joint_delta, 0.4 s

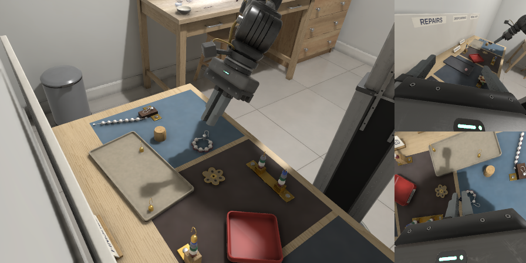R joints -11 26 -19 124 2 -80 -139, 410 -304 100, 50 -13 -86, -24 -97 0, 9. L joints 67 46 -118 64 28 51 -107, 604 260 214, 24 -94 -24, -97 -23 -7, 110. Torso joints 945. Base. Camera 842 -10 507, -61 -46 -65, -63 77 4

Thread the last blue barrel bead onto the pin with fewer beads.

R666681078541780541509491 L501502499502500500500500 B500500500
